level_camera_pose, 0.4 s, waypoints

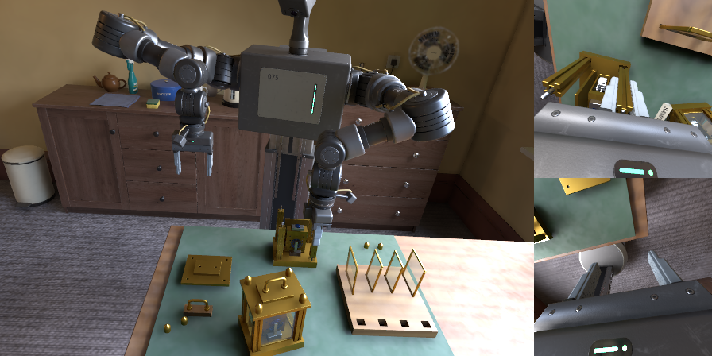R -183 527 934, 0 100 0, -100 0 0, 80. L 186 650 800, 1 100 0, 1 0 -100, 18. Base. Camera 765, 3 50 87, 100 -7 0
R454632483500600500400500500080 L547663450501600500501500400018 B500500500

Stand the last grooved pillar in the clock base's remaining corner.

R454632484500600500400500499080 L547667450500600500501500400000
